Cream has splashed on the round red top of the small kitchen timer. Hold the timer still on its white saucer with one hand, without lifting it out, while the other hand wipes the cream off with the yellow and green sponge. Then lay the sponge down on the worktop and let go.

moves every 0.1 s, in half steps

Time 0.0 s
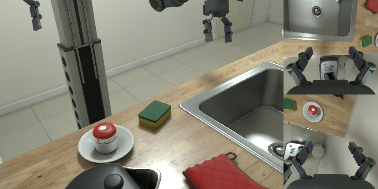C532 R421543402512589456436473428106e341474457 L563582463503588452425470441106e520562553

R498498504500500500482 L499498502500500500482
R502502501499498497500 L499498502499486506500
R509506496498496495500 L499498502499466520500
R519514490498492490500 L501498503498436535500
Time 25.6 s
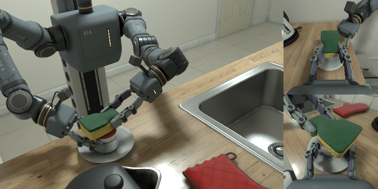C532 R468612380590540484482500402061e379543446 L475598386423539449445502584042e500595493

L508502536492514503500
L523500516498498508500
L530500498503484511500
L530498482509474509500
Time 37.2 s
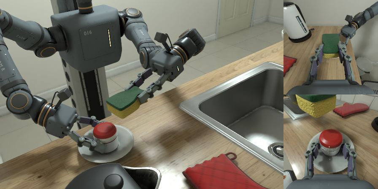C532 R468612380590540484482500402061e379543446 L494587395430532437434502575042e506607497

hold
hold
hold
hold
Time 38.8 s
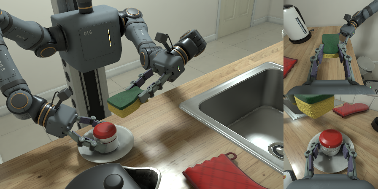C532 R468612380590540484482500402061e379543446 L492588395427531439438507578042e506608497

L415518472479526484500
L409526471479526484500
L418536475479526484500
L438542481481524485500
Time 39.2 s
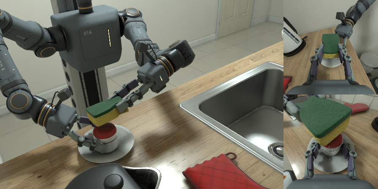C532 R468612380590540484482500402061e379543446 L479592390422531446450521584042e501603494

L464546488486518488500
L484540492491512491500
L493520492494508481500
L496496495492506469500
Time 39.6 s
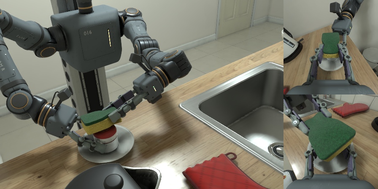C532 R468612380590540484482500402061e379543446 L475598388420534450458529586042e500598493

L501480498494504456500
L507474504497502453500
L507486508500502469500
L503502511504500488500
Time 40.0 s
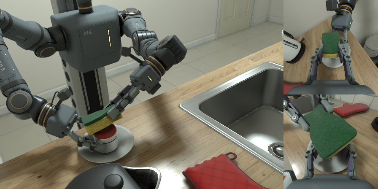C532 R468612380590540484482500402061e379543446 L476595387428549451467538586042e499590492

L496512507502500510500
L493514501500498522500
L496514500505496530500
L500512504512492533500
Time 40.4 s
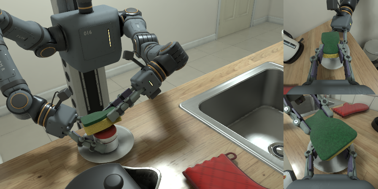C532 R468612380590540484482500402061e379543446 L475597387424542451462533586042e500593492

L503512511521490533500
L506512514525488533500
L505508516530488529500
L507504517533484524500
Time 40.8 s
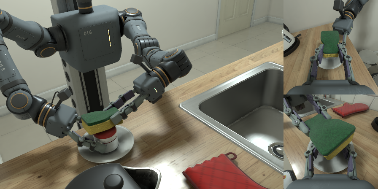C532 R468612380590540484482500402061e379543446 L476599388420535451453515587042e501597493

L516500508528480519500
L523498494524474515500
L526500480519472512500
L523498469516470508500
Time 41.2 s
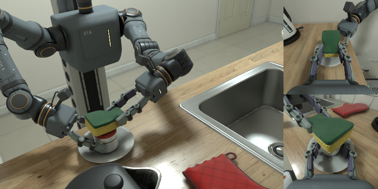C532 R468612380590540484482500402061e379543446 L479599387424535445442500581042e501601494

L509500471513478505500
L492498476510486498500
L475498492502502492500
L466498509497516489500
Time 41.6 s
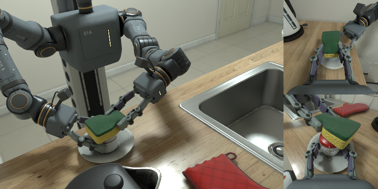C532 R468612380590540483482500402061e379543446 L478599383427538443437496577042e500597493

L466498530490526488500
L476500542487530491500
L491502543488524496500
L508502536492514503500
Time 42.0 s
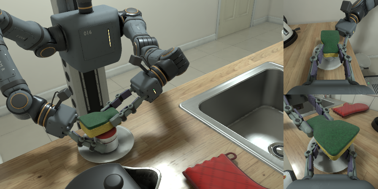C532 R468612380590540484482500402061e379543446 L475599388422538450447504585042e500596493

L523500516498498508500
L530500500503484511500
L530498482509474509500
L524500472512472508500
